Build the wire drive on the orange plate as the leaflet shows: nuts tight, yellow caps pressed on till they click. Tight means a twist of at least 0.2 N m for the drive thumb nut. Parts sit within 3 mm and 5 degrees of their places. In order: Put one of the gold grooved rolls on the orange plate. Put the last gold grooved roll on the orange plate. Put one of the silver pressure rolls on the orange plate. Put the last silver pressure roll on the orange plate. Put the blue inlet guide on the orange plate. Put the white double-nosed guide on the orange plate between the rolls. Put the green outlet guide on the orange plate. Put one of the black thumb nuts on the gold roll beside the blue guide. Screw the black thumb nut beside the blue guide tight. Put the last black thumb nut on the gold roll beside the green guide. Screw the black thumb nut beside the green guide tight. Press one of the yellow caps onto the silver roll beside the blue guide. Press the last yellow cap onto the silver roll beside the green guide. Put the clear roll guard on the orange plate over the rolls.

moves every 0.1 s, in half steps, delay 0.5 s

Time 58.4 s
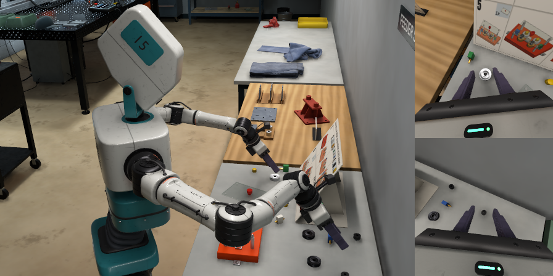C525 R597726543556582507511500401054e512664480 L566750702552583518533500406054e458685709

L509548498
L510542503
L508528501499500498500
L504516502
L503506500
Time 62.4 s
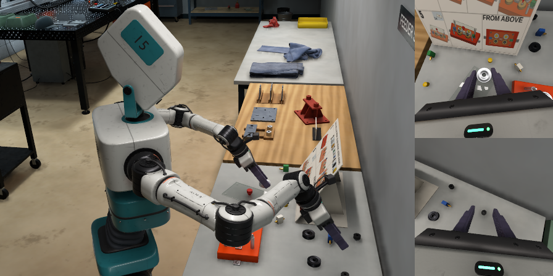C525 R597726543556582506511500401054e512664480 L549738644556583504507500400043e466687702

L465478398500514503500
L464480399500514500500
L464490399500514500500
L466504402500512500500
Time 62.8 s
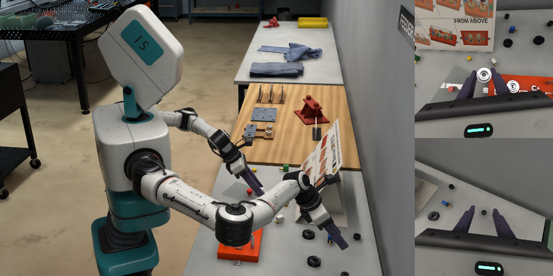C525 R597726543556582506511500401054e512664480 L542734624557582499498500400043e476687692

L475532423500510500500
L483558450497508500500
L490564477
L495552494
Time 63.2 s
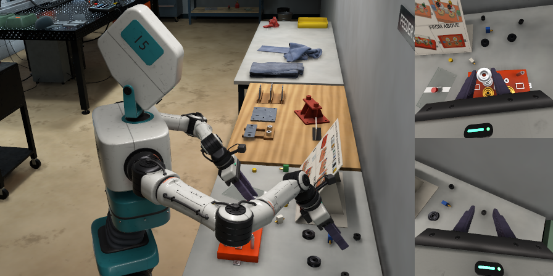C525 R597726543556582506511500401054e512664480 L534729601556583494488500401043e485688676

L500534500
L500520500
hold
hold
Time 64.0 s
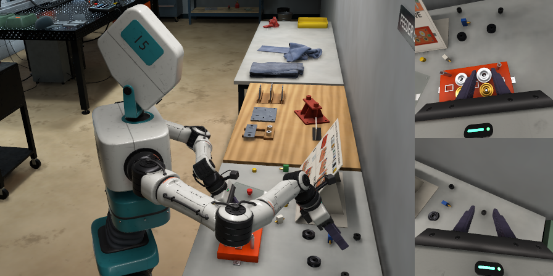C525 R597726543556582507511500401054e512664480 L529745586555583489481500402043e484696668

L503504500502500499500
L503506500
L502506499
L500506500
L500508500
L500510500500498500500
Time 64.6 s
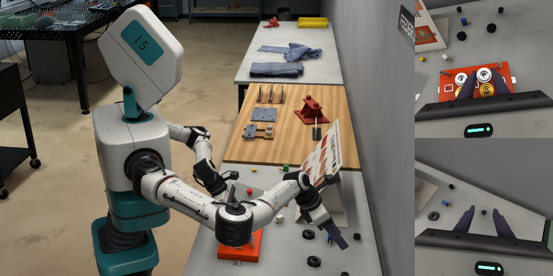C525 R597726543556582506511500401054e512664480 L529745586555583489481500402043e484696668

L500510500
L500508500500500500500
L500508500
L500508500
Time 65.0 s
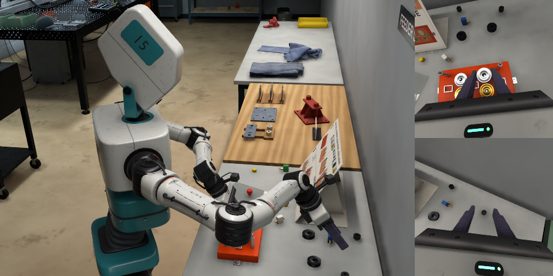C525 R597726543556582506511500401054e512664480 L530747586555583490481500402043e484696668

L500508500
L500510500
L500510500
L498510501
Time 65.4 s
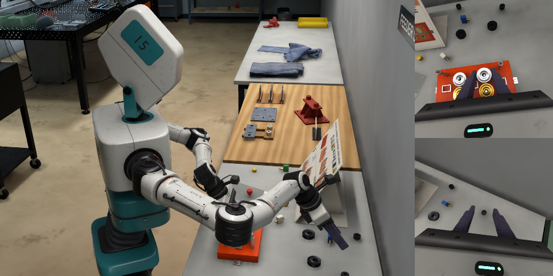C525 R597726543556582506511500401054e512664480 L530749586555583490482500402043e484697667

L498508501
L500506500
hold
hold
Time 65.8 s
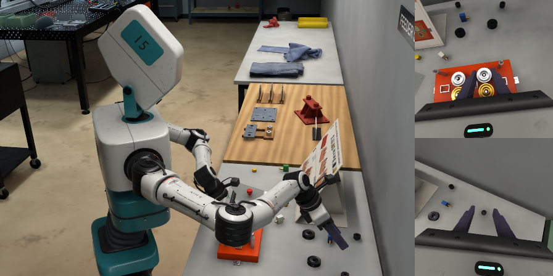C525 R597726543556582507511500401054e512664480 L530752586555583490482500402043e483698667

L500504500501500502514
L500504500501500502511
hold
L500504500500500500500
hold
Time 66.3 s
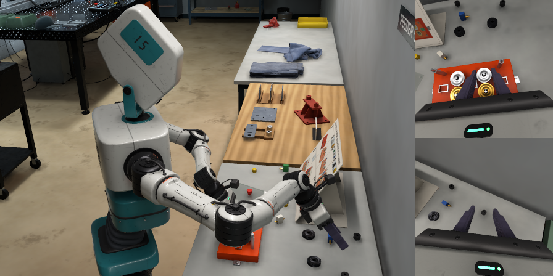C525 R597726543556582507511500401054e512664480 L530753586556583490482500402043e483699668

hold
hold
hold
R501504512500492500480 L498476504e508484507
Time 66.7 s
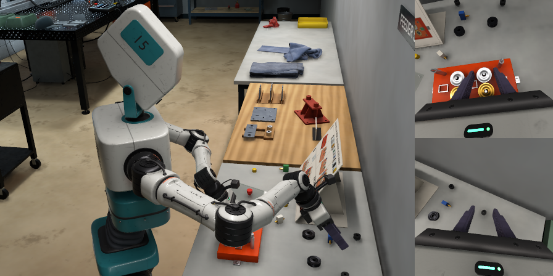C525 R597727543556582506511500401054e512664480 L530753586555583490482500402054e483699667

R503508523500482500500 L494452512
R505514532500476500500 L496448537500494500500
R508516539500472500500 L499456564500490500500
R507518545500468500500 L504470586500488500500
R507520548499464498500 L508482598500486500500
R507520548499464498500 L509488602500484500500
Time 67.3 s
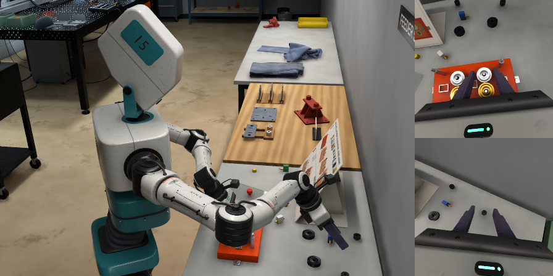C525 R597727545556582510517500402054e512664480 L529748587555583490482500402054e484696669

R506520546500464500500 L509488605500484500500
R506520546501464502500 L509488605500484500500
R506520546500464500500 L507488603500484500500e455474563
R506518546500464500500 L509486602503484500500
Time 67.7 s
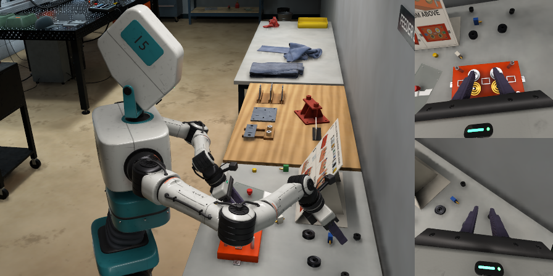C525 R599731554552582521537500407034e515666483 L529741602556583494489500401054e480693683

R506518546500464500500 L507486603503484500500
R505520545500464500500 L507488603500484500500
R505520545500466500500 L507488603500484500500
R505522545499466498500 L507488603500484500500
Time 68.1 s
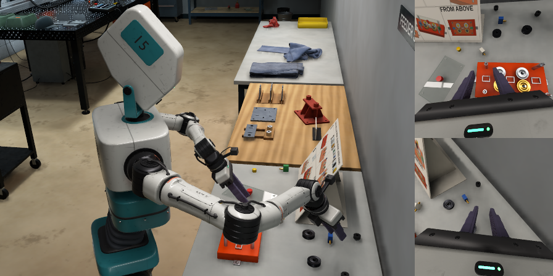C525 R600735564544583535562500421034e519668488 L531738626557582500501499400054e469688699

R505520545499464498500 L507488603500484500500
R504520540500466500500 L509486605502484499500e449472532
R504518538500468500500 L509486605502484499500
R502514532500474500500 L507486603500484500500
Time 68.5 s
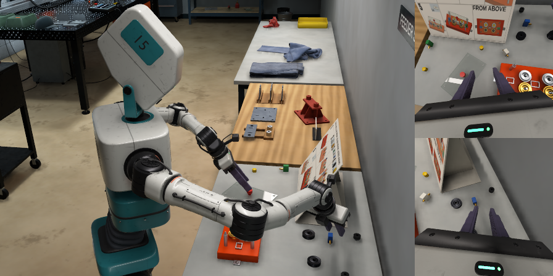C525 R601740574533583545581500441034e523672497 L533735649556582507513500401054e457684711

R500510526500480500500 L507488603500484500500
R501508514499488498500 L506488602500484500500
R502504509499494498500 L505486603500484500500
L507486603502484499500
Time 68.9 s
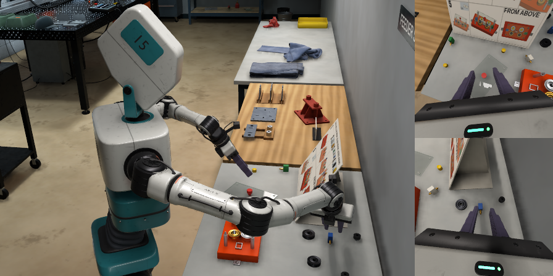C525 R602744584520583552593500464034e528677509 L535732672555582515525500403054e445678718

L506488602502484499500
L505488588500486500500
L504488573500488500500e491486505
L505492555502492499500
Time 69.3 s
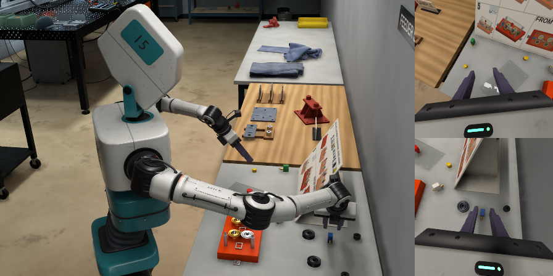C525 R602747589513583554597500477034e529678516 L536729695553582521537500407054e436675722

L502496539502494499500
R500500500 L500498520
hold
hold
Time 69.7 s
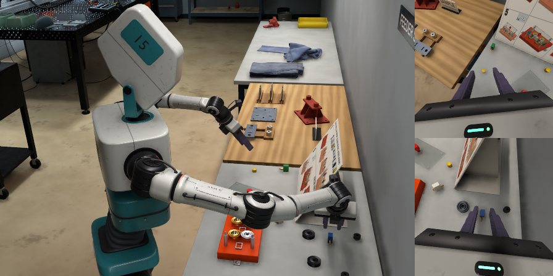C525 R602747589513583554597500478034e529678516 L537727716550582526547500412054e432672723

R500512500 L500500500
R498526501
R498538507
R499544508502500499500
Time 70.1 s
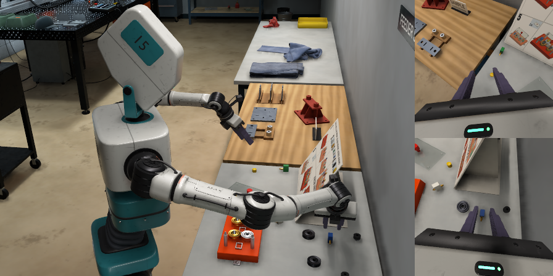C525 R602747589513583554597500478034e529678516 L538726723550582529550500414054e431672723

R502538509
R501530507
R501518504
R500510503
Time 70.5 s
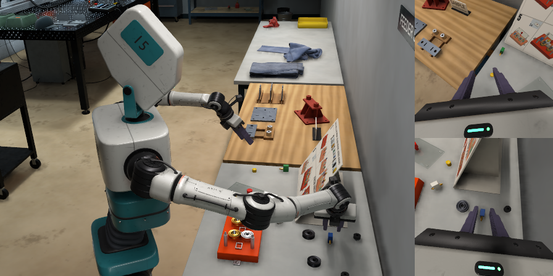C525 R602752590512583554597500478034e529681518 L538726723550582529550500414054e431672723

hold
hold
R502500499
hold
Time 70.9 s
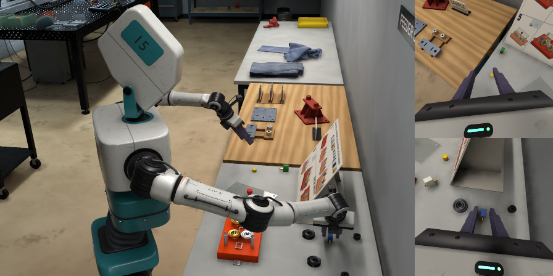C525 R602758591513583555597500478034e529684521 L538726724550582529550500414054e431672723

hold
R500500500500500500466
hold
hold
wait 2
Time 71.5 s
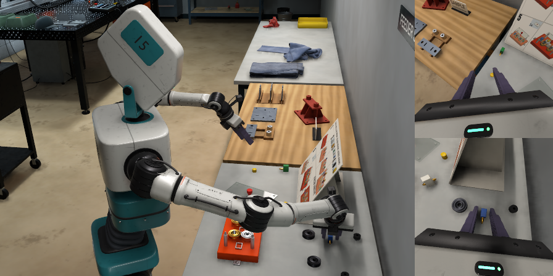C525 R602759591513583555597500478034e529685521 L538726723550582529550500414054e431672723

hold
hold
hold
R494478502
R487458505
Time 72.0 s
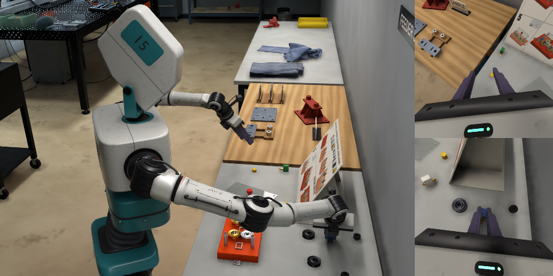C525 R602759591513583555597500478015e529685521 L538726723550582529550500414054e431672723

R464456516e499468457
R437462527501498502500
R419468533
R413470535
R410468538
R409470536500496503500
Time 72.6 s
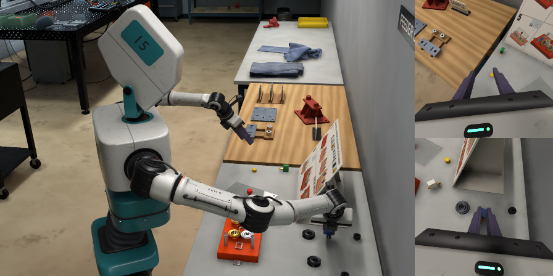C525 R598752593514583555597499477015e529680515 L538726723550582529550500414054e431672723

R409470536
R410470538
R410470538500498500500
R410470538
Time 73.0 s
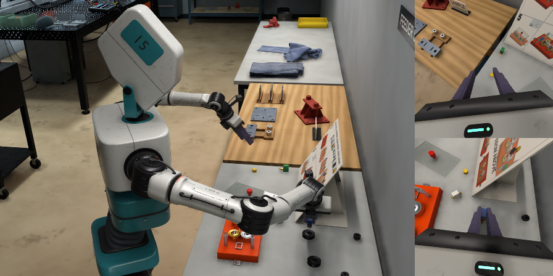C525 R577744602513583555598499478015e527675505 L538726723550582529550500414054e431672723

R412470536501498502500
R412474536
R410482538498498501500
R414498537498496501500e513496533
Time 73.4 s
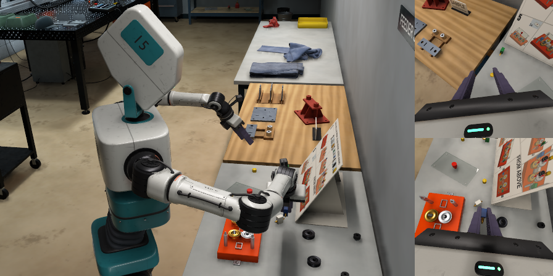C525 R557737610512583555598499480015e526670502 L538726723550582529550500414054e431672723

R434530529
R458556518
R478560507
R492550503
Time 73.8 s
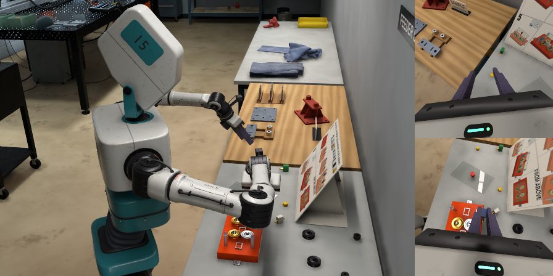C525 R539733617511583555598499480015e528669505 L538726723550582529550500414054e431672723

R500534500
R500518500
hold
hold
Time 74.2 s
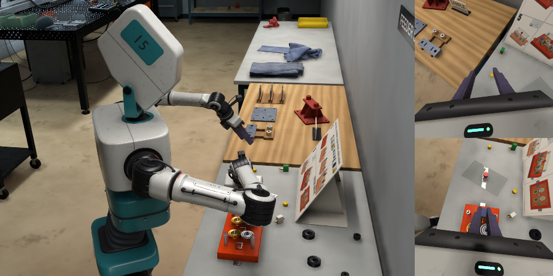C525 R529742621510583555598500482015e529674510 L538726723550582529550500414054e431672723

hold
hold
hold
R502502499
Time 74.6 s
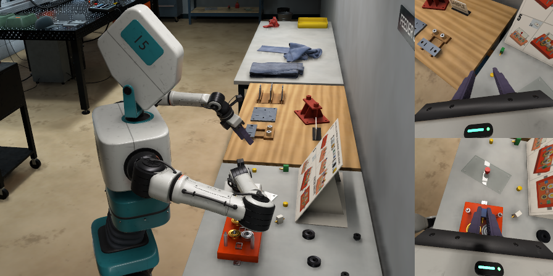C525 R528747621510583555598500482015e528677511 L538726723550582529550500414054e431672723

R502506499502502499500
R502510499
R500510500
R500510500
R500508500
R500508500
R500508500
